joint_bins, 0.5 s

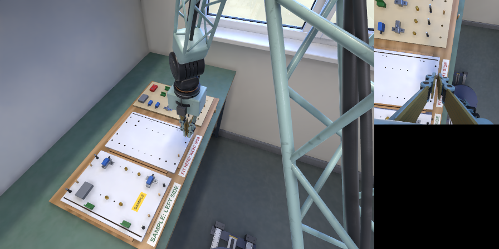R joints -42 34 123 -3 22 45, 495 415 113, 2 -1 -100, 0 -100 1, 6. Torso joints 126. Camera 50 239 750, 59 24 -77, 38 -93 0

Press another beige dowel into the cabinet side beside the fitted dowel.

125 136 130 127 118 132 0 128
